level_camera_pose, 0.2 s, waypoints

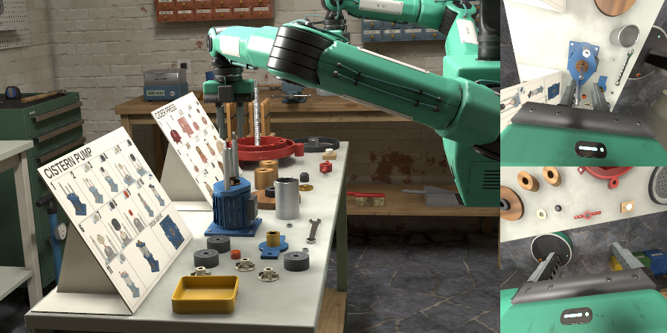R 250 201 2113, 0 100 0, 18 0 98, 110. L -55 285 1589, 0 100 -1, 98 -1 -17, 32. Base. Camera 521, -1 23 97, 100 4 0
R562550778500600500518500598110 L486571647500600499598499483032 B500500500

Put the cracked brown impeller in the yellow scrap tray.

L485584648500600500598500483032
